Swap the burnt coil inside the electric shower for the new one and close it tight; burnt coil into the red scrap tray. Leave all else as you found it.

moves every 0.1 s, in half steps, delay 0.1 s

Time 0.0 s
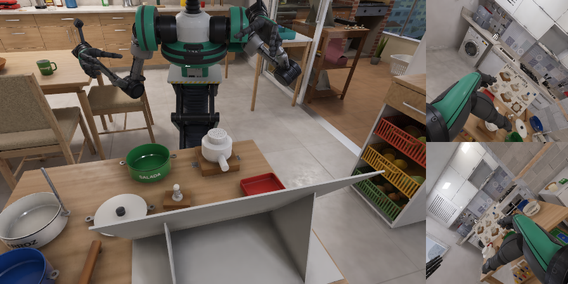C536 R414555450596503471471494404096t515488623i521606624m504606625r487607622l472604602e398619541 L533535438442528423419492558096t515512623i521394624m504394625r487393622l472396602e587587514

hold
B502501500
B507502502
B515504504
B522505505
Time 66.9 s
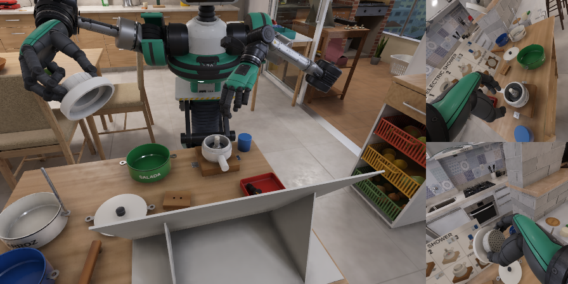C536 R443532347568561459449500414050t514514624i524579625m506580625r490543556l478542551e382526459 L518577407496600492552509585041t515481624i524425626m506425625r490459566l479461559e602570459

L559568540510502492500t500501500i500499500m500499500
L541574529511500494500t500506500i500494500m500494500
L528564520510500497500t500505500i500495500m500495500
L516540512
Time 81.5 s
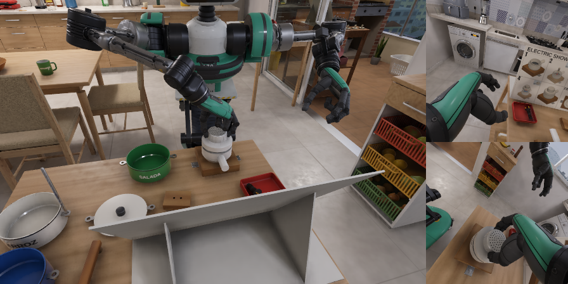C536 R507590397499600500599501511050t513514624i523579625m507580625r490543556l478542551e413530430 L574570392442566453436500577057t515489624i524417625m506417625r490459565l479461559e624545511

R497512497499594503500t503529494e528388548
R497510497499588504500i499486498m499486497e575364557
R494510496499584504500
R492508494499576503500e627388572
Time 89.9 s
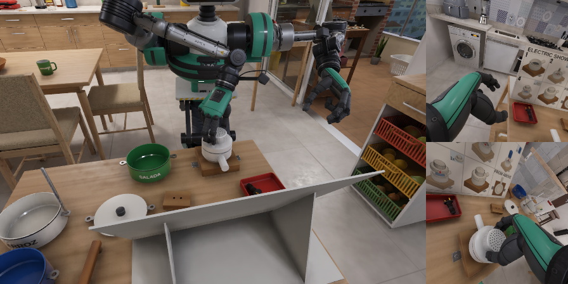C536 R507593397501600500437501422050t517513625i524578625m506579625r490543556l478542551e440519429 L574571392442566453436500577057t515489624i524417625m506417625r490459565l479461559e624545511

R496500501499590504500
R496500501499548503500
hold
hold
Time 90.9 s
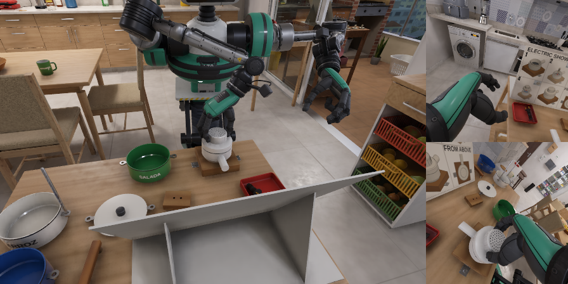C536 R507593397501600499407500465050t516513625i524578625m506579626r490543556l478542551e453522429 L574570392442566453436500577057t515489624i524417625m506417625r490459565l479461559e624545511

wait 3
Rt500519497i499493499m500492498
R496498501501500502500t500506500i500497500m500497500
R496498501501502502500t500499500i500501500m500501500
R496498501501494502500t500499500
R496500501502456499500t500499500i499502500m500502500
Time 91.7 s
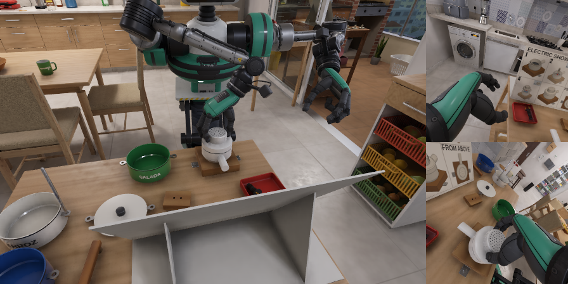C536 R507593397500600500406500466054t516511625i524579625m506580626r490543556l478542551e453522429 L574570392442566453436500577057t515489624i524417625m506417625r490459565l479461559e624545511

R497500499502414499500t499499500i500503500m500503500
R497500499501392497500t499498500i500504500m500504500e425470510
R498498501501388497500
R498500501501388497500t499498500
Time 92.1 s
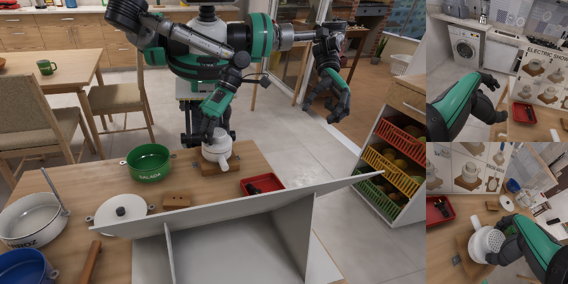C536 R506593397500600500443500418060t516508625i524583625m506583626r490543556l478542551e444518429 L574570392442566453437500577057t515489624i524417625m506417625r490459565l479461559e624545511

R500500500503386497500t500499500e397502514
R500502500503386497500
R503502501503388497500t500501500e401526518
R501504502501394497500
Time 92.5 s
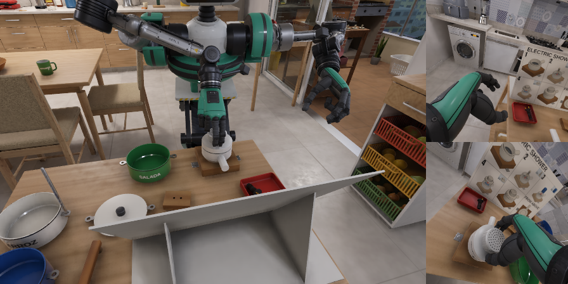C536 R506592397499600500522501402061t516507625i523584625m506583625r490543556l478542551e423518432 L574570392442566453436500577057t515489624i524417625m506417625r490459565l479461559e624545511

R501504502501402497500e432530516
R501504502503408497500i500499500m500501500
R503504501503414497500
R503504501503418497500i501498500
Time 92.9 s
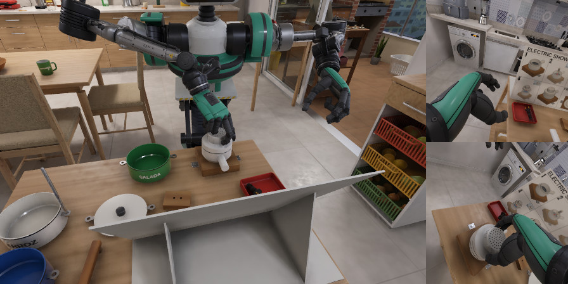C536 R506592397499600500579500439061t516508625i523584625m506583625r490543556l478542551e408524435 L574570392442566453436500577057t515489624i524417625m506417625r490459565l479461559e624545511

R501504502503416497500m501502501
R500504500503414497500
R500504500504410499500
R501504502504400499500
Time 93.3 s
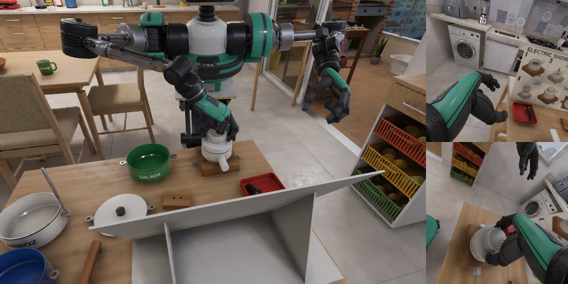C536 R506592397500600499600500495061t516508625i524583625m506584625r490543556l478542551e406536432 L574570392442566453436500577057t515489624i524417625m506417625r490459565l479461559e624545511

R503502501504390499500e574546461
R503502501504386499500i499500500
R503502501504386499500e605518468
R500500500504386499500
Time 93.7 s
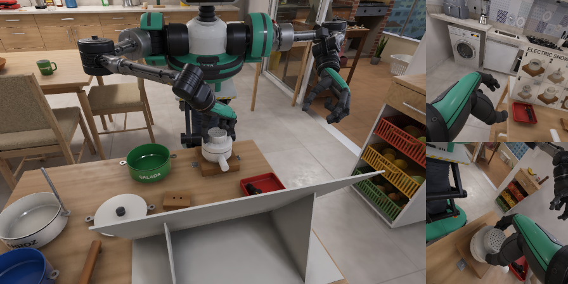C536 R506593397500600499574500567061t516508625i524583625m506584626r490543556l478542551e419546425 L574570392442566453436500577057t515489624i524417625m506417625r490459565l479461559e624545511

R500500500502386499500t499502500i500497500m500497500r500497510l501497509e613500486
R500500500502388499500t499503499m500496499
R502498499502402499500t499507499i500494500m500492499
R503498501503440501500t500511500i500499500m500493500
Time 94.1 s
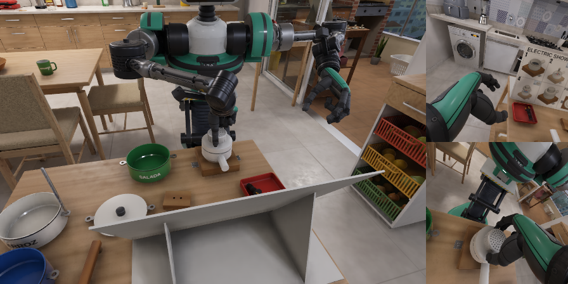C536 R506593397501600500502500600056t515510624i524581625m506582625r490540564l479539559e442547422 L574570392442566453436500577057t515489624i524417625m506417625r490459565l479461559e624545511

R500498500501476502500t500502500i500499500m500499500
Rt500516498i499492499m500494498r500500499l500501498
R498500501t501530494i499484498m500487496r500500497l501500497
R500500500500498500500t502537491i499481497m500482495l501500497e503492501
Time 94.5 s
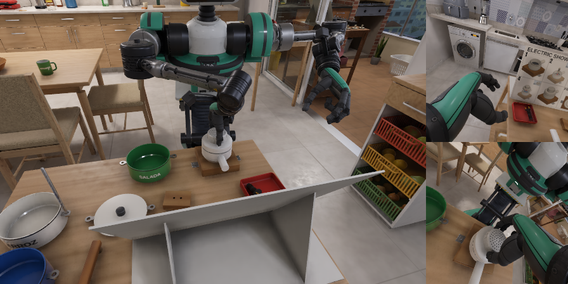C536 R506593397500600500484500599051t516513624i523579625m506580625r490540565l479539559e449547422 L574570392442566453436500577057t515489624i524417625m506417625r490459565l479461559e624545511

R501500502500510500500r500500497l501501497
R499500503499554503500t502538489i498479496m500481495r500500497l501500497
R498502501499596503500m499481495l500500498e411506499
R498502501498616501500i497481496r500500497l500500498
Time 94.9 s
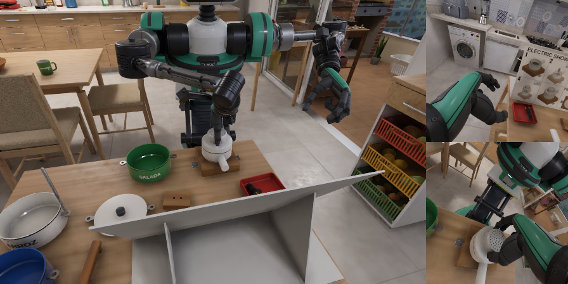C536 R506593397499600500510500600050t514514624i525578625m507579625r490540561l479539555e446547422 L574570392442566453436500577057t515489624i524417625m506417625r490459565l479461559e624545511

R500504500498620501500e382500513
R500504500498620501500t505538489r500501497l500501498
R500504500498620501500e391480533
R500506500499618503500
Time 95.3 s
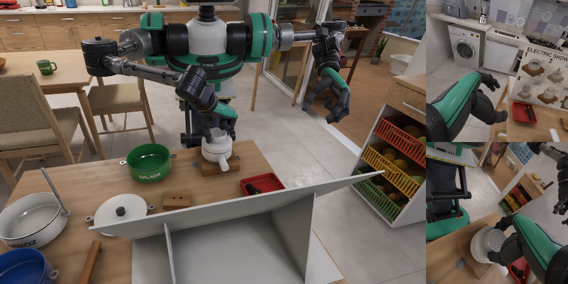C536 R506593397499600500582501557050t513514624i524578625m506579625r490541558l479540553e422547424 L574570392442566453436500577057t515489624i524417625m506417625r490459565l479461559e624545511

R497506499499612503500t505538489r499501499l500501499e430452537
R497506499496600501500e456436533
R496506499497590503500
R495506497497584503500r500501499l500501499e497426524
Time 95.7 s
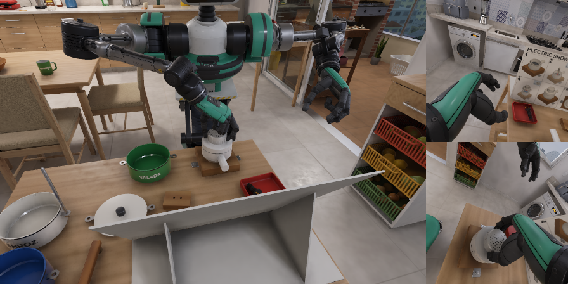C536 R507592397501600500599499483050t514514624i524578625m506579625r490542557l478541552e407537431 L574570392442566453436500577057t515489624i524417625m506417625r490459565l479461559e624545511

R495506497499582504500
R493506498499580504500e523456505
R494506500498584507500e522496489
R494506500498600507500e542512474
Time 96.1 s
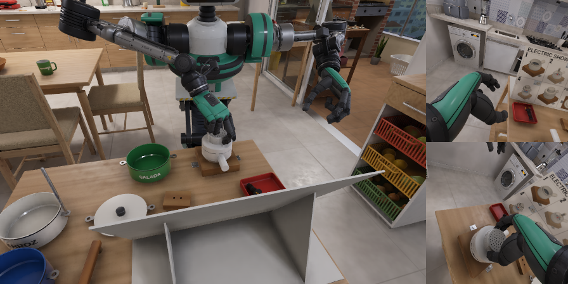C536 R507593397501600500573499431050t515514625i524579625m506579625r490542556l478542551e408524435 L574570392442566453436500577057t515489624i524417625m506417625r490459565l479461559e624545511

R495504497497600505500
R496504499499562504500
R496504499499522504500
hold
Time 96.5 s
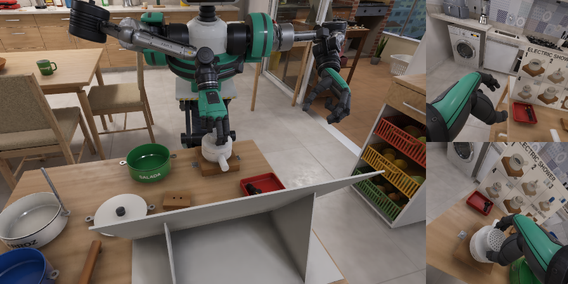C536 R507593397501600500527499404050t517514625i524579625m506579625r490542556l478542551e416525431 L574570392442566453436500577057t515489624i524417625m506417625r490459565l479461559e624545511

hold
R493502498501524504500
R493502498501548504500
R496502499501558502500e551486490
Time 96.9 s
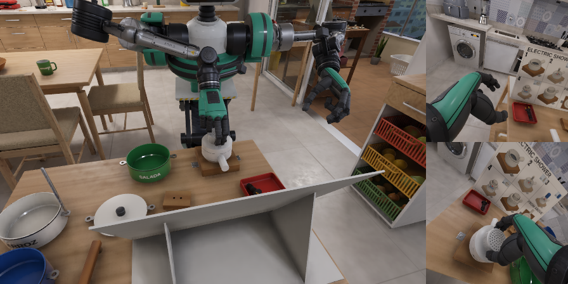C536 R507593397501600499516499401050t517514625i524579625m506579625r490542556l478542551e418524430 L574570392442566453436500577057t515489624i524417625m506417625r490459565l479461559e624545511

R494502500501558502500t500538489i498480496r500501500
R494502500501556504500
R496502499501556504500
R496500499501558504500e556500492
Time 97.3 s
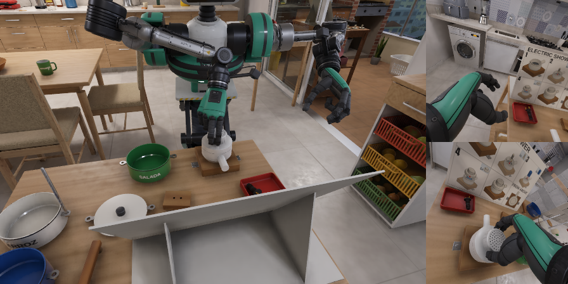C536 R507593397501600500475500403050t517514625i524578625m506579625r490543556l478542551e429523428 L574570392442566453436500577057t515489624i524417625m506417625r490459565l479461559e624545511

R494500500501558502500
R494500500499558503500
R494500500501556502500
R496500499501556502500e545512496
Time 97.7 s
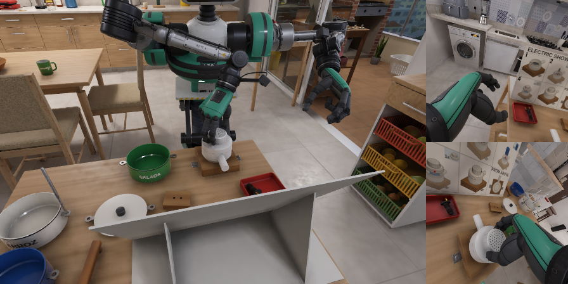C536 R507593397501600499437500422050t516514625i525578625m506578625r490543556l478542551e440524427 L574570392442566453436500577057t515489624i524417625m506417625r490459565l479461559e624545511

R496500501501558502500
R496498501501558502500
R496498501501556502500e539500504
R494498502501556502500e544484511
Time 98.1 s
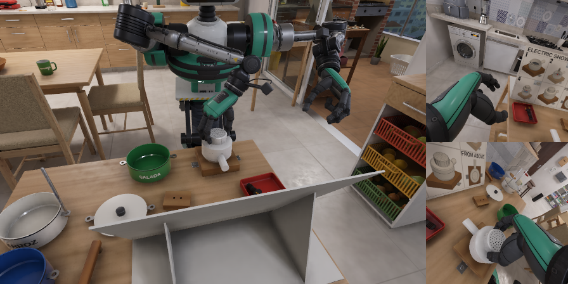C536 R507594397501600500411501454050t514513624i525577625m507579625r490543556l478542551e448527426 L574571392442566453436500577057t515489624i524417625m506417625r490459565l479461559e624545511

R495498504501558502500e540482514
R495498504501558502500
R496498506501558502500
R496498506501558502500t511539490i496483497
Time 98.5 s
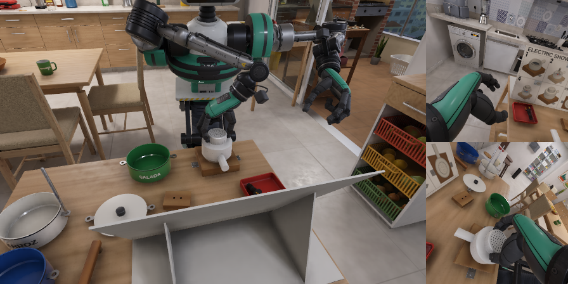C536 R507594396500600500400500493049t507513624i525576625m508579625r490543556l478542551e456525428 L574571392442566453436499577057t515489624i524417625m506417625r490459565l479461559e624545511

R496498508501556502500t514539490i496484497e526498508
R498496507500536500500t516539490
R499496504500516500500t519539490
Rt521537490m499483495
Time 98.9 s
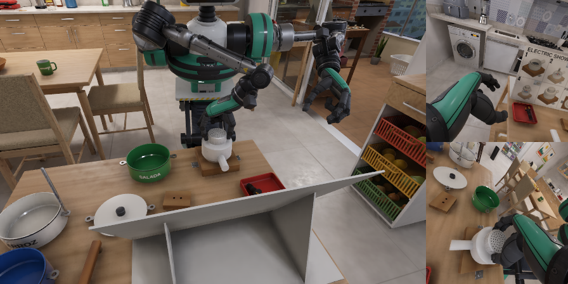C536 R507594396500600499403500523048t504514623i526576625m507579625r490543556l478542551e461526429 L574571392442566453436500577057t515489624i524417625m506417625r490459565l479461559e624545511

R499498503500498500500
Rt523537490m498483495
hold
R498498501500506500500t523537490i494483496
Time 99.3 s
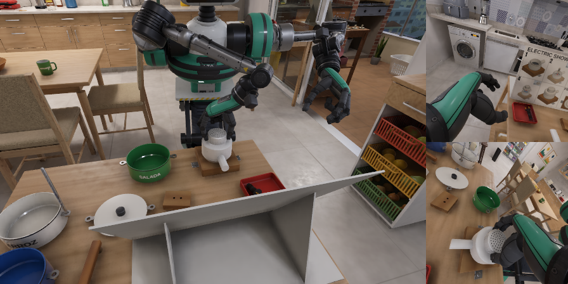C536 R507594396500600499402500520048t507514624i526576625m507579625r490543556l478542551e461526429 L574570392442566453436500577057t515489624i524417625m506417625r490459565l479461559e624545511

hold
Rt513522497i497490498m499490498
Rt500502500i501499500m500499500
Rt498500500i501501500m501501500e496510495
Rt499499500i500502500m500501500
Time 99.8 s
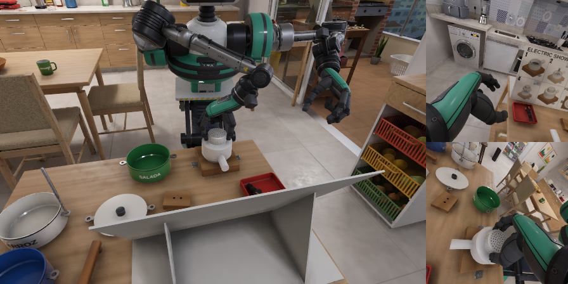C536 R507594396500600499402500520050t508513624i526576625m506579626r490543556l478542551e461526429 L574570392442566453436500577057t515489624i524417625m506417625r490459565l479461559e624545511

Rt500499500i500502500m500502500
Rt500499500i500503500m500503500
Rt503494500i499507500m500507500r500499502l500499501
Rt506494500i498507500r500498506l501498505
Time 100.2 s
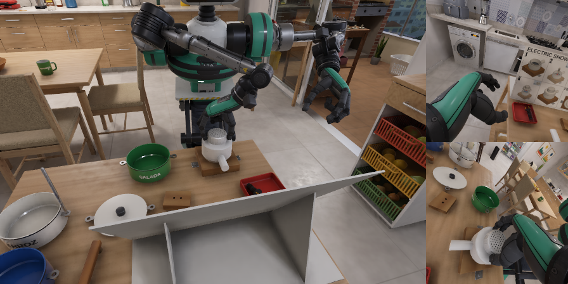C536 R506594397500600499402500522055t507510624i527579625m506581626r490543556l478542551e460527428 L574570392442566453436500577057t515489624i524417625m506417625r490459565l479461559e624545511

Rt506498500m500503500r500499504l500498503
Rt505501500i498502500m500499500r500497504l501498505
Rt503502500i499500500m500499500r500498504l500499504
hold
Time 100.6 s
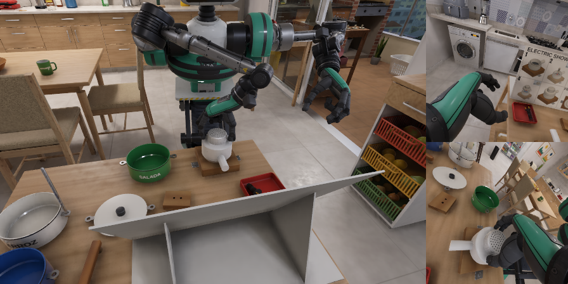C536 R506594396499600499403500522065t513506624i525586625m506586626r490541561l478540555e460527428 L574570392442566453436500577057t515489624i524417625m506417625r490459565l479461559e624545511

R500492500
R500474500t500501501r500500502l501500502e493500498
R496452499498496501500e482496497
R487436498496492499500t500501500r500501501e476474504
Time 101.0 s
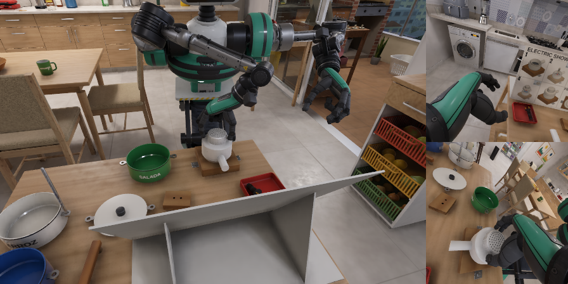C536 R506591396499600499403500522064t515507624i524586625m506586626r490539565l478539559e460527428 L574570392442566453436500577057t515489624i524417625m506417625r490459565l479461559e624545511

R466432492487480498500e453448511
R432446486476462497500e411432518
R406462482467448494500
R393474480465444488500
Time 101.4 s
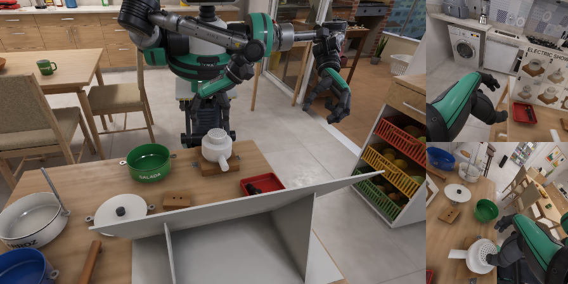C536 R499579394501599489400502507063t515508624i524586625m506586626r490540566l479539560e449517430 L574570392442566453436500577057t515489624i524417625m506417625r490459565l479461559e624545511

R388484480465442484500
R388490480467442481500
R393492480468444479500e317534585
R397494481468446479500e325564603
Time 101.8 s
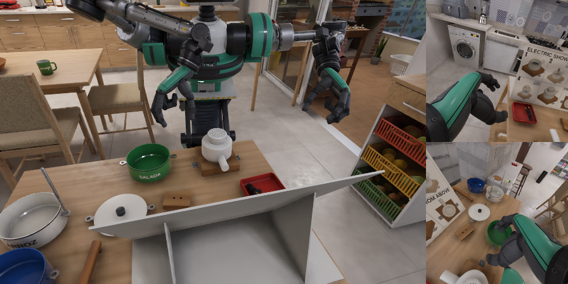C536 R477574388522592467408509463063t515508624i524586625m506586626r490540566l479539560e412512439 L574570392442566453437500577057t515489624i524417625m506417625r490459565l479461559e624545511

R401494482470448480500
R405494478470450480500
R407496478470452480500
R418496480474456483500
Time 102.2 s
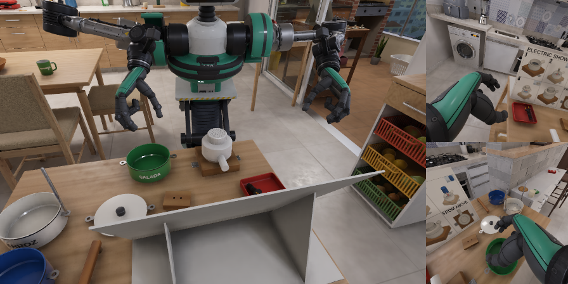C536 R457571383549578462431508428063t515508624i524586625m506586626r490540566l479539560e377532463 L574570392442566453436500577057t515489624i524417625m506417625r490459565l479461559e624545511

R429498483477464487500
R456498487484480490500
R481500494
R497500499
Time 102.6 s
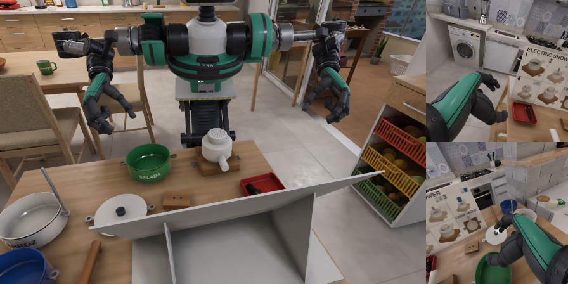C536 R443570380566567464452500412063t515508624i524586625m506586626r490540566l479539560e368553483 L574570392442566453436500577057t515489624i524417625m506417625r490459565l479461559e624545511

hold
hold
hold
hold
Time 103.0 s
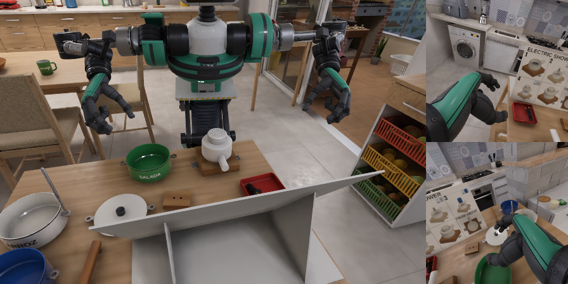C536 R442570379566566464452500412063t515508624i524586625m506586626r490540566l479539560e368554483 L574570392442566453436500577057t515489624i524417625m506417625r490459565l479461559e624545511

hold
hold
hold
hold
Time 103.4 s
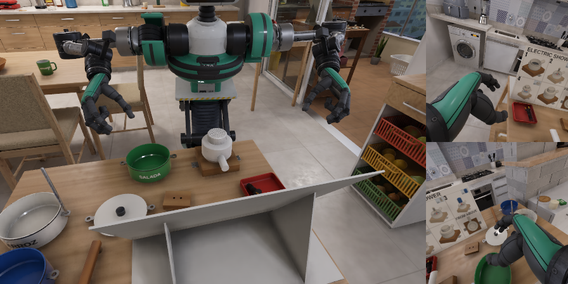C536 R442570379566566464452500412063t515508624i524586625m506586626r490540566l479539560e368554483 L574570392442566453436500577057t515489624i524417625m506417625r490459565l479461559e624545511

hold
hold
hold
hold
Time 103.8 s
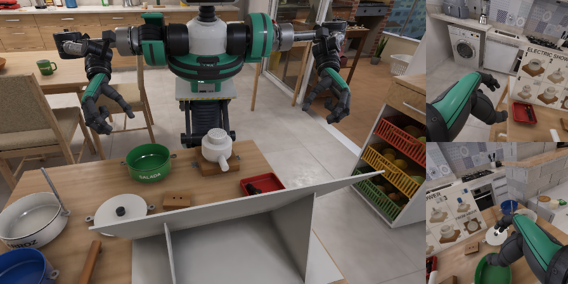C536 R442570379566566464452500412063t515508624i524586625m506586626r490540566l479539560e368554483 L574570392442566453436500577057t515489624i524417625m506417625r490459565l479461559e624545511

done
